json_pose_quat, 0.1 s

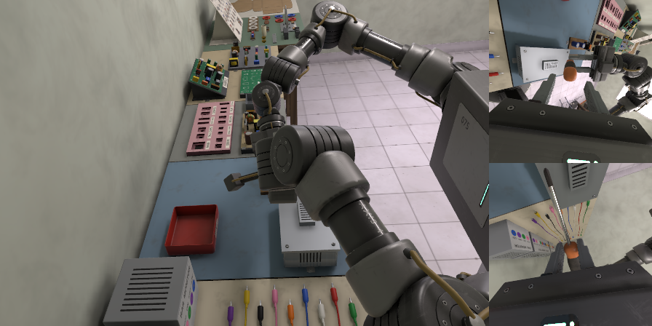R 523 -45 211, -15 80 -58, -99 -10 12, 25. L 521 53 301, 0 -71 -71, -1 -71 71, 55. Camera 517 623 782, 11 -79 -61, -99 -6 -10
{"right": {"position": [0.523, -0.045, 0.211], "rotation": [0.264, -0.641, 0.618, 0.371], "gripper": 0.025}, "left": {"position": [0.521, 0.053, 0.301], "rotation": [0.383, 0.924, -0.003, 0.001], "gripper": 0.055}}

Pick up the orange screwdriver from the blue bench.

{"right": {"position": [0.515, -0.095, 0.211], "rotation": [0.282, -0.611, 0.648, 0.358], "gripper": 0.000}, "left": {"position": [0.523, 0.002, 0.301], "rotation": [0.383, 0.922, -0.047, -0.017]}}
